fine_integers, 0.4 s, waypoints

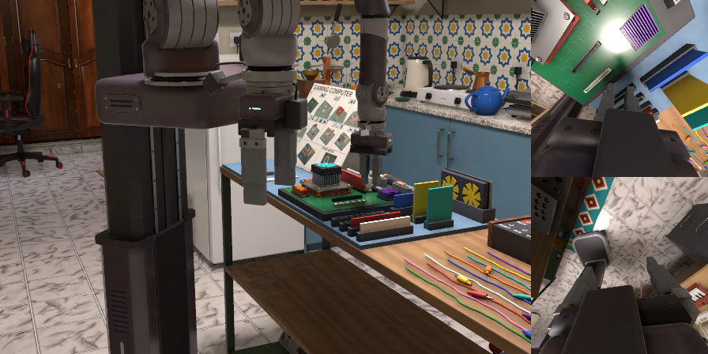R 291 -377 296, 0 0 -100, 0 -100 0, 94. L 230 450 103, 1 1 -100, 99 -13 0, 21. Base. Camera 608 -1157 512, -37 90 -24, 92 38 -1
29123,-37731,29610,31406,-3,-28,9400,22963,45003,10307,-23563,-20736,-146,2068,0,0,0

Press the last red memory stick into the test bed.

29151,-37776,29582,31432,-3,-44,9400,26659,35421,10487,-27719,-14834,-102,2068,-3,2,-2
